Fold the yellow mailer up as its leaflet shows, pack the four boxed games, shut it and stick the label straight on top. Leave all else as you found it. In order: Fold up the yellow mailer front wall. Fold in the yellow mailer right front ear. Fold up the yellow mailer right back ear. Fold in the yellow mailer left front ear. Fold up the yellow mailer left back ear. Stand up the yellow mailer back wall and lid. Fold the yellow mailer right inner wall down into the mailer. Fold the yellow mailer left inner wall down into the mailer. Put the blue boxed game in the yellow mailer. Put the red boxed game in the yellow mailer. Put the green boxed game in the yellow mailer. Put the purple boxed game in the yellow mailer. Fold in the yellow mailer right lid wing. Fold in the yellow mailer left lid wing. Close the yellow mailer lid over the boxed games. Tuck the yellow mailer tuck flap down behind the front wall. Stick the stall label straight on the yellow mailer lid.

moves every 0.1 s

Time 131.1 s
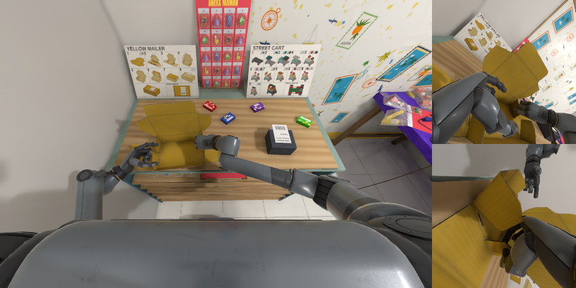C558 R484653350488569572401495489000t514537607i524551608m506545563r486543556e586604272 L435637320598510517518498402048t517498623i527411625m506456575r487460567e428613209 E500558

L500500500
hold
hold
L494510504500501500500
L489520507500502500500
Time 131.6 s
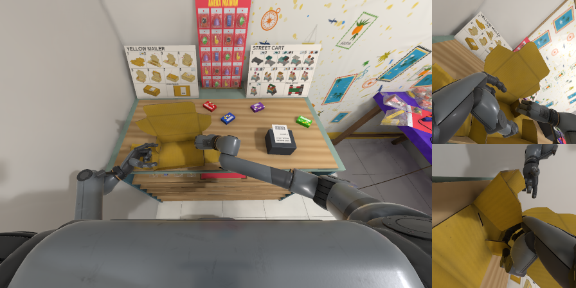C558 R484653350488569572401495489000t514537607i524551608m506545563r486543556e586604272 L433640321598511516517498401048t517498623i527411625m506456575r487460567e427613211 E500558

L491520512502502500500
L496515515504501500500
L498509518503500501500
L498504520
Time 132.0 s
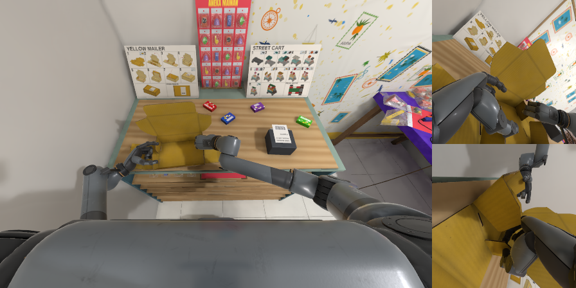C558 R484653350488569572401495489000t514537607i524551608m506545563r486543556e586604272 L431645326598510515515502401048t517498623i527411625m506456575r487460567e425615220 E500558

L497504521497500500500
L497506519494500500500t499499500
L498509514494500500500t498499500
L499511510494500499500
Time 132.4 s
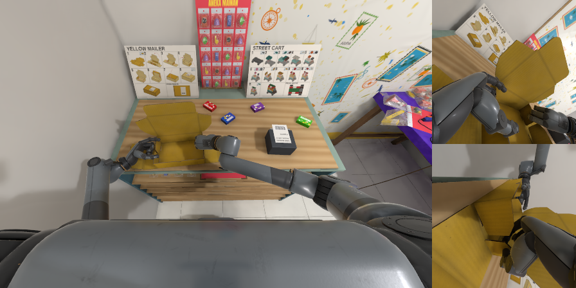C558 R484653350488569572401495489000t514537607i524551608m506545563r486543556e586604272 L430647334598511514515495401048t518498623i527411625m506456575r487460567e422615227 E500558

L499512505495499499500
L499512502496499500500
L500510500t495501500
hold
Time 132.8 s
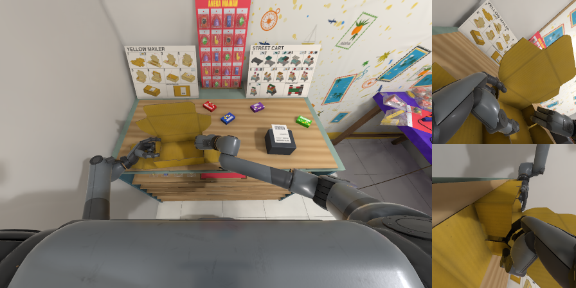C558 R484653351488569572401495489000t514537607i524551608m506545563r486543556e585604273 L430650336598511514515491402047t520497624i527412625m506456575r487460567e421615230 E500558

Lt494501500i500498500
L499509499t493501499
Rt505515492i499487491
Rt502505498i500495497 Lt492500499i500498500
Rt500499500i500501500
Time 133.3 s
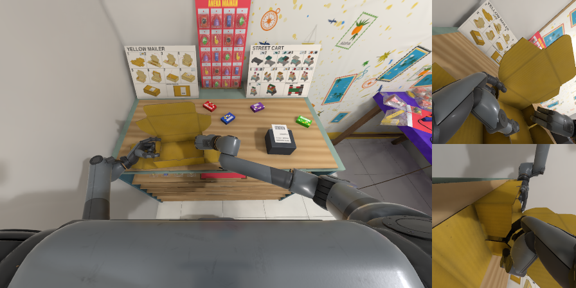C558 R484653351488569572401495489000t513537607i524551608m506545563r486543556e585604273 L430649336598511514515491402047t520497624i527411625m506456575r487460567e421615230 E500558

Rt500498500 Lt491501499i500497499
Ri500502500
Rt500498500i500503500 Lt490501499
Rt501494501i501508500m500500502r500499502
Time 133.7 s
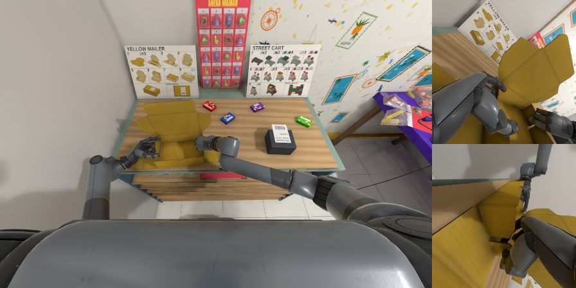C558 R484654350489569571401496489000t513534607i525554608m506545563r486543556e585604272 L430649336598511514515491402048t518497624i528410624m506456575r487460567e421615229 E500558

Rt502489501i501513501m500499505r500499505 Lt490501499i500498500
Rt503491501m500498507r500499505
Rt503496500m500499507r500499505
Ri500503500m500501506r500499505 Lt490500499i500500501
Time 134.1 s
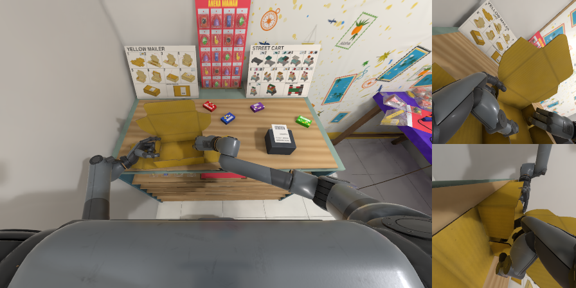C558 R484654350489569572401496489012t517526608i526566609m506543569r487541562e585604272 L430649336598511514515491402049t518497624i528408624m506456575r487460567e421615230 E500558

Rm500501507r500499505
Rm500502507 Li500501500
R500504504m500501507 Lt494499499i500501500
R500502504m500501507 Lt498495500i500505500m500500499r500500499
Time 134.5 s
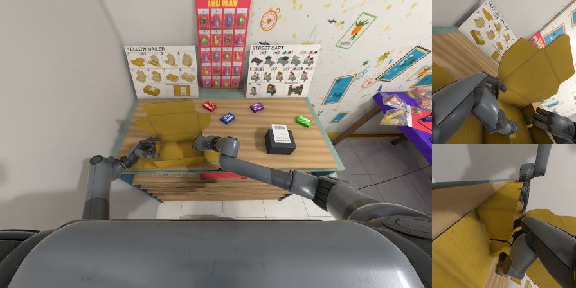C558 R484653350489569572401496489013t517526608i526567609m506544574r487541566e585604272 L430649336598511514515490402047t518496624i528410625m506456575r487460567e421615230 E500558

R501490503m500501507 Lt499490500i499510500m500500497r500500497
R501475501499501500500m500500505 Lt498493500i499508500
R502464498497501501500m500500499 Lt498496500i500503500m500500497r500500497
R507463496494500502500t500497500i500502500m500499496 Lt497499500i500500501m500500497r500500497
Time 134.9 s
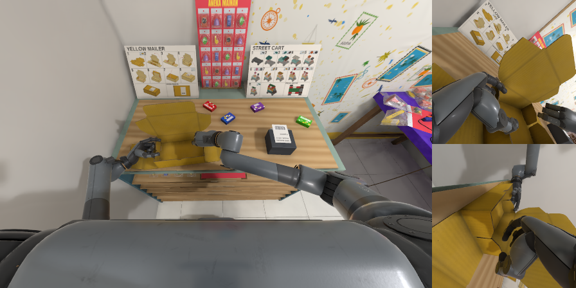C558 R486642348489571570401494490013t517526608i526567609m506544578r487541567e590600274 L430649336598511514515491402041t521493624i527414625m506456572r487459563e421615229 E500558

R520474497486499505500t500492501i501508500 Lt496501500i500499500m500500497r500500497
R531488498478499509500t500489503i501513504 Lt496502500i500499500m500500497r500499498
R531495499477499509500t500484511i501516511m500500499 Li500499500m500500499r500499500
R526497500480499508500t500483514i501514514e524447519 Lt496501500m500500501r500500501
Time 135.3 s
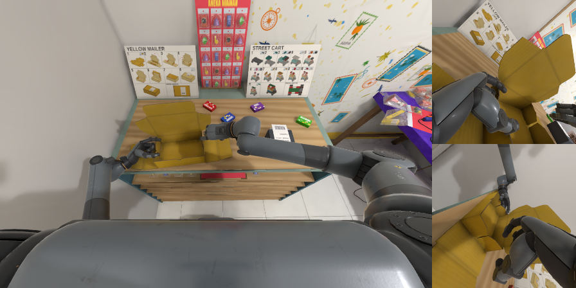C558 R497636345478585547402480491035t517512615i527583618m506544575r487541567e603583281 L430649336598511514515492402044t520495624i527412625m506456569r487459561e421615229 E500558

R523499501483499507500t500481511i501516510e517446519 Lt496501500i500499500m500500502r500501502
R522499502484500506500t500483505i501517505e511450516 Li500499500m500500503r500501502
R521499502485501505500t500486500i501514500e507469507 Lr500500502
R518499501486500505500i501508499e506492497 Lm500500502r500500502
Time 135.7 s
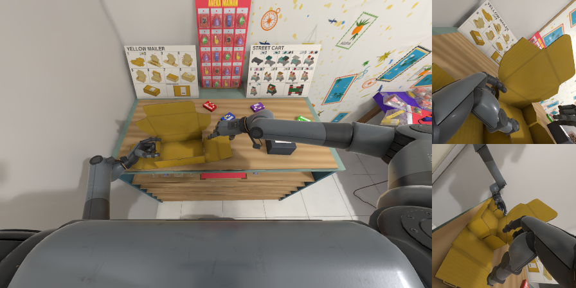C558 R506636345470591528405470496066t517491623i529603624m506544575r487541567e609564287 L430649336598511514515492402045t520495624i527412625m506456572r487460564e421615229 E500558

R516499500487499505500t500495499e505509490 Lt496501500
R516499499486499505500 Li500499500
R519499499484499506500i500501500
R519499500484499507500 Lt497498500i500501500
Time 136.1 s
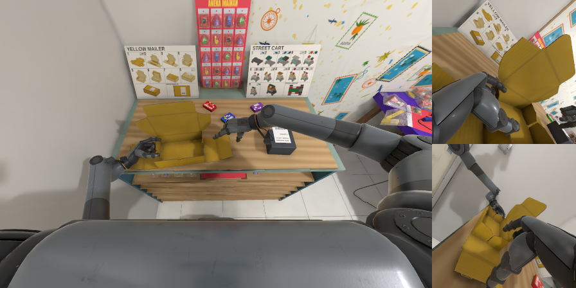C558 R514635343462592508408462502071t517487622i529606624m506544575r487541567e611568282 L430650336598511514515492402046t520496624i527411625m506456573r487460565e421615230 E500558

R512500501490500504500 Lt497494500i500506500m500500498r500500498
Lt497491500i500508500m500500497r500500497
R499501502499500500500 Lt497493499m500500497
Lt496497499i500502500m500500497r500500497
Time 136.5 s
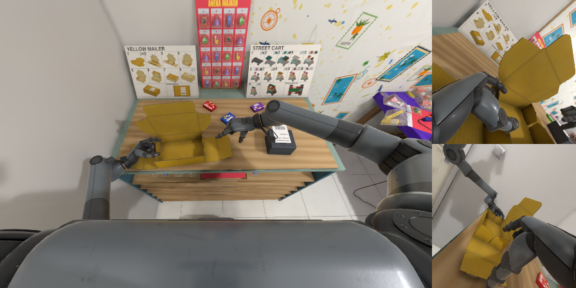C558 R516634343459591502409459504071t517487622i529606624m506544575r487541567e611570281 L430650336598511514515492402040t521491624i527415625m506456570r487460562e421615229 E500558

Lt496500500i500500501m500500497r500500497
Lt496502500i500499500r500499498
R499501501 Lt496502500i500499500m500500499r500499500
R499500501 Li500499500m500500502r500500502
Lt496501500i500499500m500500503
Lt496501500i500499500m500500503r500500503
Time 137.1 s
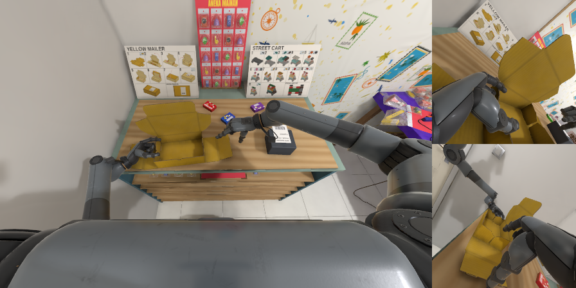C558 R516634343460591502409459504071t517487622i529606624m506544575r487541567e611570281 L430650336598511514515492402044t521494624i527412625m506456569r487459561e421615229 E500558

Lm500500502r500500502
hold
R499501501
Rm500500501
Rm500501513r500499506
Rm500513533r500503528
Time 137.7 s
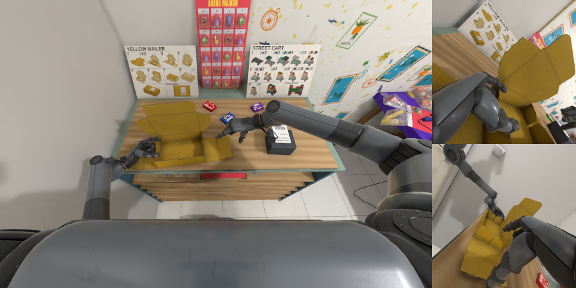C558 R516634343460591502409459504071t517487622i529606624m506544583r487540570e611570281 L430650336598511514515492402044t521494624i527412625m506456571r487459563e421615229 E500558

Rm500543545r498531551
Ri500501500m500554534r496559547
Rm500545515r495557525
Rm500527502r497537504
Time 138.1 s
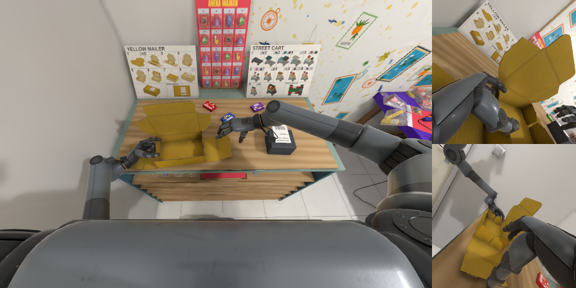C558 R516634343460591502409459504096t517487622i529605624m506598625r483595623e611570281 L430650336598511514515492402044t521494624i527412625m506456571r487459563e421615229 E500558

Rm500513500r498517498
hold
R499502502t500502501i500498501m500497500r500500499
R498513505t500507502i499492501m500490500r501492500
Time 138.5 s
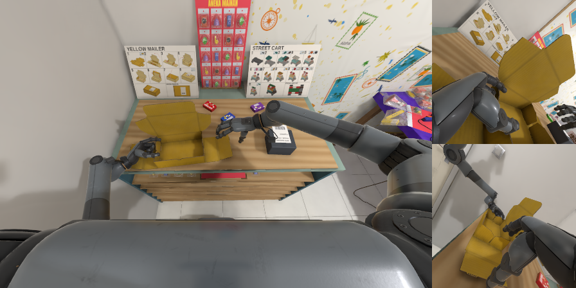C558 R516635343460591503409459504096t517488622i529604624m506604625r482604621e611570281 L430650336598511514515492402044t521494624i527412625m506456571r487459563e421615230 E500558

R497526508499499500500t500511502i499488501m500488500r501489500
R497532507499499501500t500513501i499488500m500488500r501489500
R497531504500499502500i500497499m500495500r500496500e488519501
R493526500500500504500i500497500m500495500r500496500e489518499
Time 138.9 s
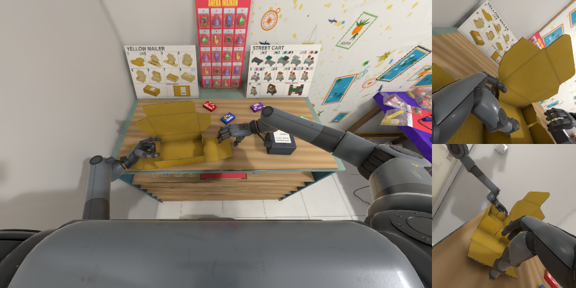C558 R515648345457590501410457503073t517502626i528592625m506592625r483593621e606578282 L430649336598511514515492402044t521494624i527412625m506456571r487459563e421615229 E500558

R488519499500500507500r500496500e488519497
R479507498501500510500t500497499i500499500m500499500
R471495497501500512500t500503501i500494500m500497500r500498500
R467486495500500514500t501508502m500496500r501493500
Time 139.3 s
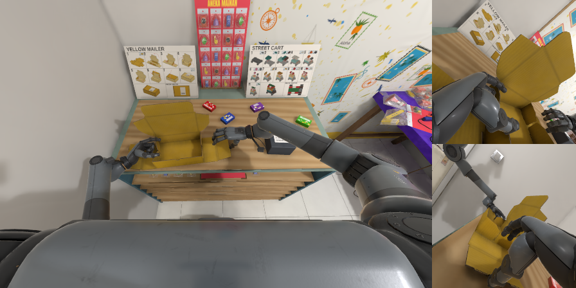C558 R506649344444583502417444503081t515491622i527587625m506589625r484589621e600586280 L429650336598511515516491402045t521495624i527411625m506456571r487459563e421615229 E500558

R467480495500500514500i500495500
R471475496500500513500 Lt496498500i500502500
R473473497500500512500i500499500r500498500e495507499 Lt497497500i500503500m500500499
R476474498500500510500t501506500i500498500m500499500r500498500 Lr500500499
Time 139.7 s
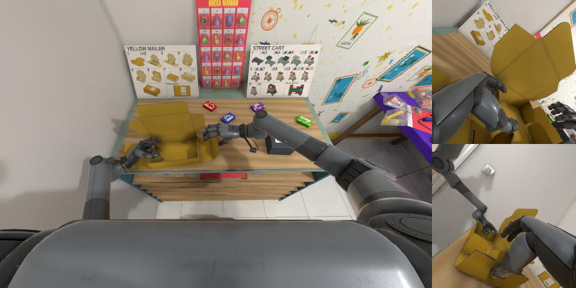C558 R495637342431572503428431503067t517502625i527584625m506586625r484583621e598590279 L430650336598511515516492402043t519494624i527412625m506456570r487459563e422615229 E500558

R474477497500500509500t501507500i500497500 Lt498500500i500501500
R469483496500500508500t500504500i500498500 Li500499500
R466490496500500505500t500500499i501506500m500504500r499508500 Lt498502499m500500501
R463497496e482505509 Lr500500501
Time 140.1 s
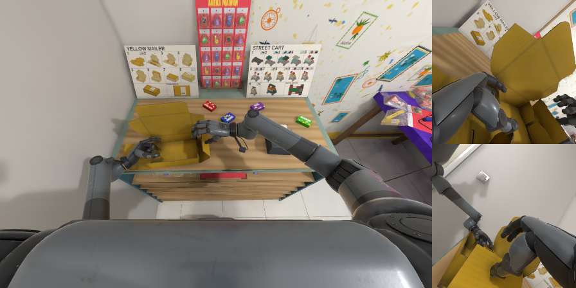C558 R482630340424565503435424503066t516504624i527585625m506587625r484586621e594594280 L430650336598511515516492402044t519493624i527411625m506456570r487459562e421615229 E500558

R464505496500500499500e481503512 Lt498503499m500500502r500500502
R469516497500500497500e481503511
R477521498500500495500t501502500i500498500m500498500r500498500
R494507500500500497500t501503500i500499500m500499500r500495500 Lm500500501r500500501
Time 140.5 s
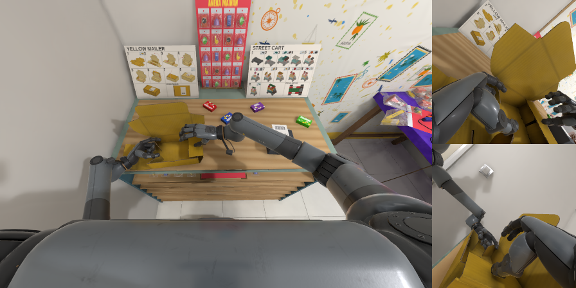C558 R470635338428569502431428502062t517509624i527588625m506589625r484589621e586594285 L430650336598511515516492402045t519494623i527411625m506456572r487459564e422615229 E500558

R514491503500500501500t501512500i499492500m500495500
R530483505t501523497i499486499m500492499 Li500499500m500500501
R539484506500500502500t501524497i499486499m500491499
R545490508499500501500t499490500i500504500m500500501e526491487 Lr500500501
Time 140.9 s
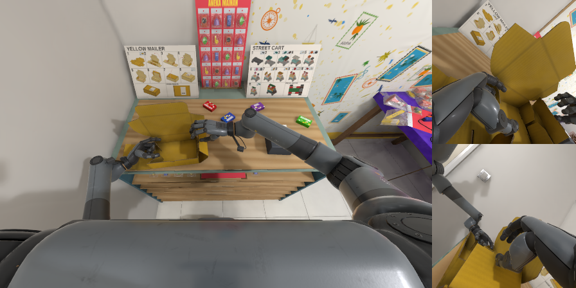C558 R484628340426567503433426502031t518529621i526574624m506580624r484585621e594592281 L430650336598511515516492402046t519495623i528410625m506456573r487459565e421615229 E500558

R549497509499500499500t499478502m500503501e524489488
R550506509500500498500t499480501e520491488 Li500501500
R549514508499500497500t500493500e516494489 Lt498500500i500502500
R542516507499500496500e511495492 Lr500500499
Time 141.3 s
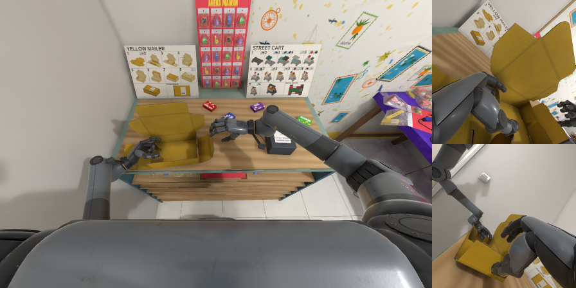C558 R506632343429570503430429503060t516508623i527584625m506584625r484585621e603588276 L430650336598511515516492402045t519495623i527410625m506456573r487459566e421615229 E500558

R533514506500500496500t500501500e507496495 Lt497501500i500501500m500500499
R520509505
hold
Lm500500501
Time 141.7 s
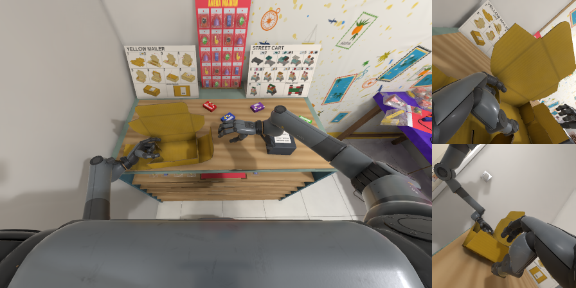C558 R513635344431572503428430503059t517509623i527584625m506584625r484585621e605587274 L430650336598511515516492402046t519495623i527411625m506456572r487459565e421615229 E500558

hold
Lr500500501
hold
R496505505499497498500t500501500i500499500m500499500r500498500 Li500499500
R488514513499492495500
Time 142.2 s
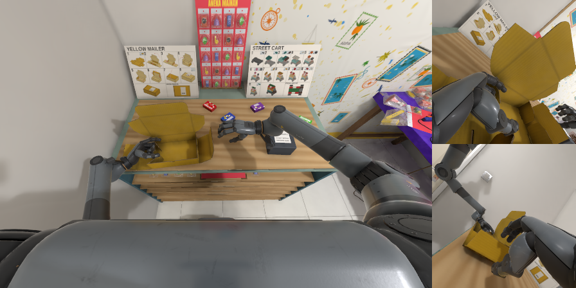C558 R513636344431573501427431502059t517509623i527584625m506584625r484585621e604587276 L430650336598511515516492402046t519495623i527410625m506456573r487459565e421615229 E500558

R484521516500491493500t500502500r500498500
R487526510500495493500t500508500i500496500m500498499 L500507500498501499500i500501500
R488523502t500502500i500499500m500499499
R481513498501500498500
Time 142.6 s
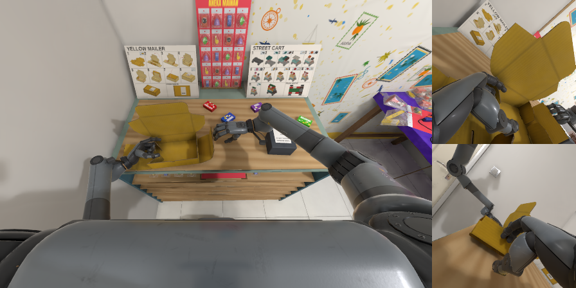C558 R507646348437578495422437495051t517514623i527582625m506582624r484583621e594589284 L430650336598511514515492401046t519495623i527410625m506456573r487459566e422615229 E500558

R475504498501500499500t500497500e491502506
R471499498500500501500m500501501e491501506
R470498498t500502500i500499500m500500501r500498500e490503505
R471500497500500502500t501507500i500497500m500498500e488505504
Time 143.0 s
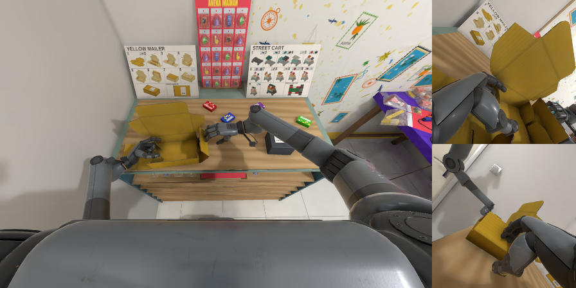C558 R495646346437578496423437495054t517512623i527582625m506583625r484582621e589590286 L430650336598511514515492402046t519495623i528410625m506456573r487459566e422615229 E500558

R471502497500500502500t501511499i500495499m500497499
R471502497500500502500t500499500i500499500m500499500
R471502497500500502500t500499500i500497500m500497500r500497500
R471503497499500502500t500501500m500499500
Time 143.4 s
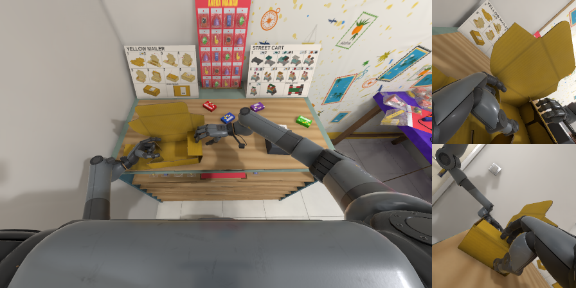C558 R483645345434575496425434495047t517516623i527579624m506580624r484580621e583593287 L430650336598511514515492402046t519495623i528410625m506456573r487459566e421615229 E500558

R476504498t500507500i500496500m500498500r501494500
R485505500500501497500
R493507501501501493500i500497500m500499500r500496500e500491508
R496509501501500489500
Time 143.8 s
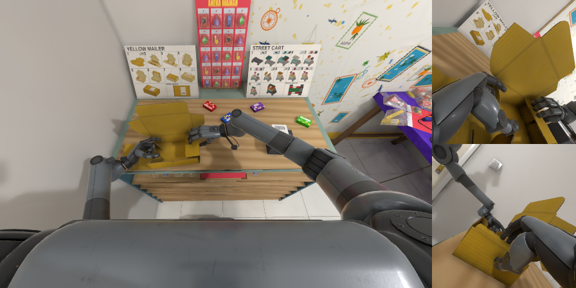C558 R476647344437577496423437495041t517520623i526578625m506579624r485576621e579593290 L430650336598512514515492402046t519495623i528410625m506456573r487459566e421615230 E500558

R496509502501500485500m500499500r500498499 L499507499
R496508502501500483500t501504499i500496499m500498500
R498507502501500483500t500504499i500496499m500497500
R500507502501500484500i500497500
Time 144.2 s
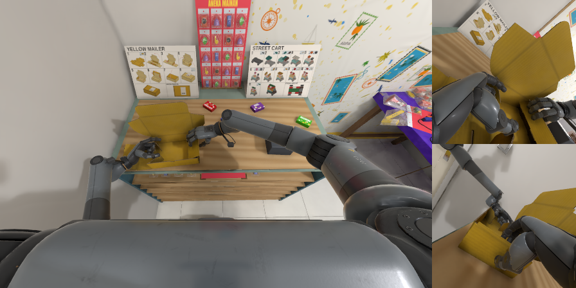C558 R476650344456590497410456494035t517524623i526574624m506577624r485574620e580584297 L430650336598511514515492402046t519495624i528410625m506456573r487459566e421615230 E500558

R500506502501500484500t500503500m500498500
R501509503501501484500e491472519
R502511503501501484500
R503513503500500484500r500500501
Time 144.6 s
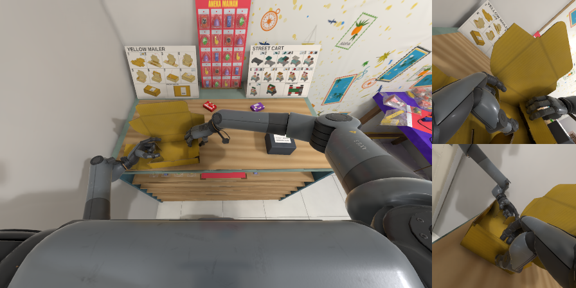C558 R475650344475597499403475493034t517526623i526575624m506578624r485575620e577572305 L430650336598511514515492402045t519494624i528409625m506456573r487459566e421615230 E500558

R504515504500500485500
R506517504499501486500
R507518504499501487500r500499500
R508520504499501489500
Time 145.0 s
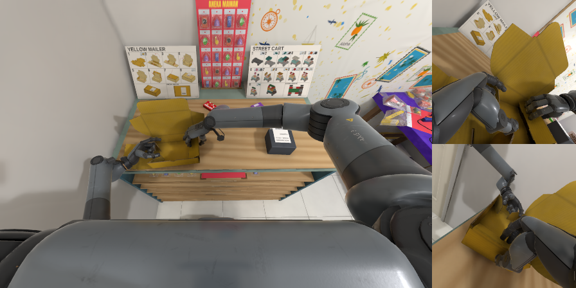C558 R475650344488599500401488493035t517526623i526576624m506579624r485576621e572565309 L430650336598511515515492402045t520494624i528409625m506456573r487459566e422615231 E500558

R510521505499501491500
R511521505499501491500
R511522505499501491500r500499500e490497503
L501507502
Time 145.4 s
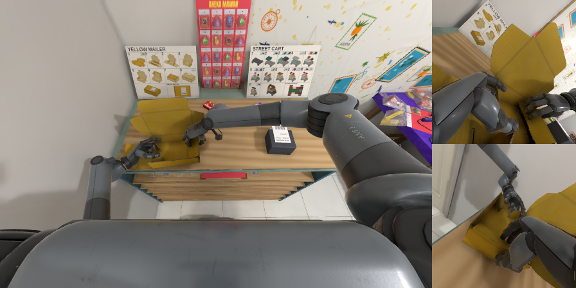C558 R475649345494600502400494493036t517526623i526577624m506580623r485577621e570562311 L430650336598511515515492402045t520494624i528409625m506456573r487459566e422615231 E500558

hold
hold
hold
hold
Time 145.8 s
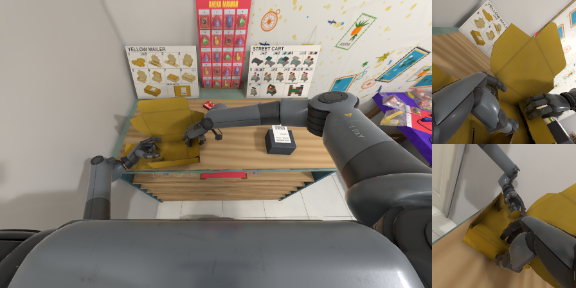C558 R475649344494600502400494493036t517526623i526577624m506580623r485577621e570562311 L430650336598511514515492402045t520494624i528409625m506456573r487459566e422615231 E500558

hold
R511522505 L500507501
hold
hold
Rr500499500
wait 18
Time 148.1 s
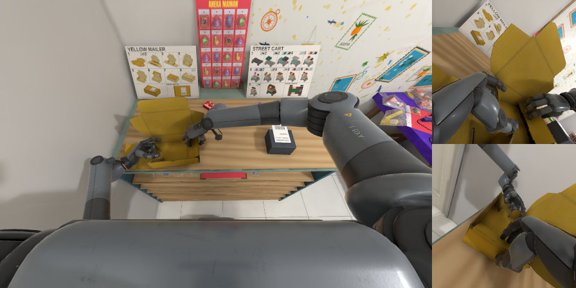C558 R475649344494600502400494493036t517526623i526577624m506580623r485577621e570562311 L430650336598511514515492402045t520494624i528409625m506456573r487459566e422615231 E500558

hold
hold
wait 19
R511522504497501500500
R512521504496501506500
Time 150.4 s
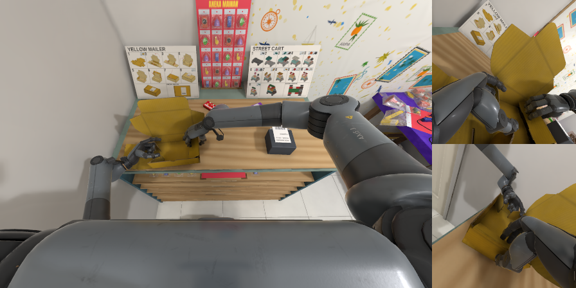C558 R475650344489599501401489493036t517526623i526577624m506580623r485577621e572564310 L430650336598511514515492402045t520494624i528409625m506456573r487459566e422615231 E500558

R513520504496501510500
R512519503496500511500r500499500
R511516503495500512500r500499500
R510515502495501512500r500499500
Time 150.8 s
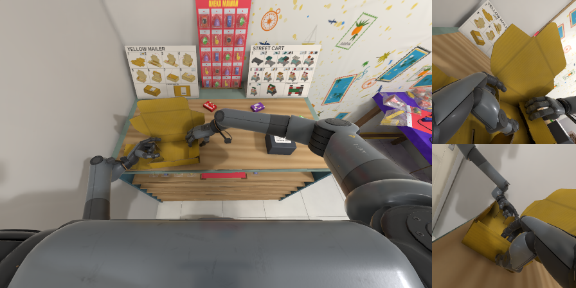C558 R477651344467594496406467493037t517527623i527580625m506582625r484580621e578576302 L430650336598511514515492402046t520495624i528410625m506456573r487459566e422615230 E500558

R509513502496501513500r500499500
R509511502497500512500r500499500
R508509502498500507500
Rr500499500
